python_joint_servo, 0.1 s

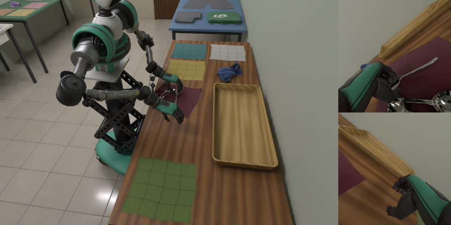R joints 17 86 -48 130 8 -43 81, 423 -292 867, 21 1 -98, 98 1 21, 49, tips 14 15 124, 21 80 125, 4 79 125, -13 80 122, -27 82 109. L joints 23 35 -71 120 -22 -78 78, 382 44 801, 26 0 -97, -97 -1 -26, 22, tips 15 -28 124, 21 -66 125, 4 -65 125, -12 -66 121, -27 -68 109. Torso joints 295. Base. Camera 566 -1150 1680, -14 74 -66, 99 16 -3
right.servo_j([0.304, 1.493, -0.844, 2.263, 0.136, -0.751, 1.418])
right.gripper.move(0.049)
right.move_thumb(0.014, 0.015, 0.124)
right.move_index(0.021, 0.080, 0.125)
right.move_middle(0.004, 0.079, 0.125)
right.move_ring(-0.013, 0.080, 0.122)
right.move_little(-0.027, 0.082, 0.109)
left.servo_j([0.395, 0.618, -1.231, 2.100, -0.382, -1.364, 1.364])
left.gripper.move(0.022)
left.move_thumb(0.015, -0.028, 0.124)
left.move_index(0.021, -0.066, 0.125)
left.move_middle(0.004, -0.065, 0.125)
left.move_ring(-0.012, -0.066, 0.121)
left.move_little(-0.027, -0.068, 0.109)
torso.move(0.295)
base.move(0.000, 0.000, 0.000)

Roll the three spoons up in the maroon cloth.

right.gripper.move(0.050)
right.move_thumb(0.015, 0.015, 0.124)
left.servo_j([0.394, 0.619, -1.232, 2.098, -0.383, -1.363, 1.365])
left.gripper.move(0.021)
left.move_thumb(0.016, -0.031, 0.124)
left.move_index(0.021, -0.064, 0.125)
left.move_middle(0.004, -0.063, 0.125)
left.move_ring(-0.012, -0.063, 0.121)
left.move_little(-0.027, -0.066, 0.109)
